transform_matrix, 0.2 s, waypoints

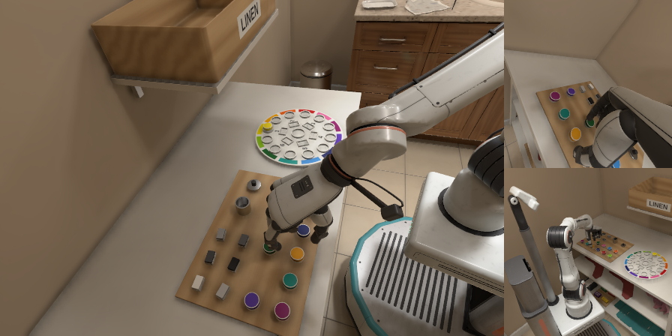R 414 385 871, 1 0 -100, 76 65 0, 42, tips 22 23 177, 21 110 178, 9 62 105, -14 57 94, -30 56 85. Camera 282 663 1438, 43 -54 -72, -85 -52 -11
matrix: -0.653 0.757 0.007 0.414 0.757 0.653 -0.002 0.385 -0.006 0.005 -1.000 0.871; gripper: 0.042; thumb: 0.022 0.023 0.177; index: 0.021 0.110 0.178; middle: 0.009 0.062 0.105; ring: -0.014 0.057 0.094; little: -0.030 0.056 0.085

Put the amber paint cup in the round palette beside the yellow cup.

matrix: -0.661 0.751 0.000 0.408 0.751 0.661 0.007 0.394 0.006 0.004 -1.000 0.860
